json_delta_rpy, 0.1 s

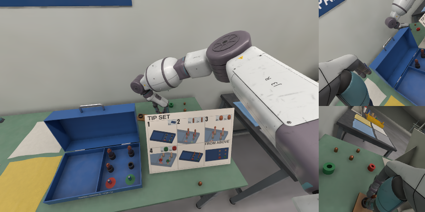R 760 -124 70, 0 -1 -100, -43 -90 0, 4, tips 22 44 153, 30 67 155, 5 70 155. L 487 496 357, 1 1 -100, -90 44 -1, 119, tips 22 14 152, 30 -130 154, 6 -130 154. Base. Head -10 42. Camera 199 -14 649, 73 -13 -67, -17 -98 0

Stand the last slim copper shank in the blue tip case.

{"right": {"position": {"x": 0.0, "y": 0.0, "z": 2.6}, "grip": 0.00}}
